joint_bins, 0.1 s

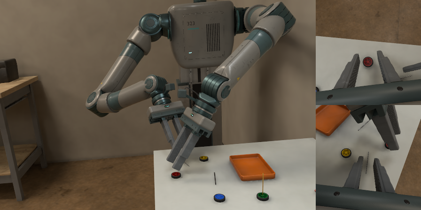R joints 24 39 -40 126 -154 75 33, 599 -176 46, 63 26 -73, 37 -93 0, 26. L joints 92 -5 -128 64 130 -24 152, 702 -205 47, 15 -55 -82, -97 -26 0, 44. Torso joints 724. Camera 1529 -245 458, -96 0 -27, 3 100 -8

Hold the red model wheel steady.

127 128 128 127 127 127 128 52 127 128 128 126 128 127 126 88 128
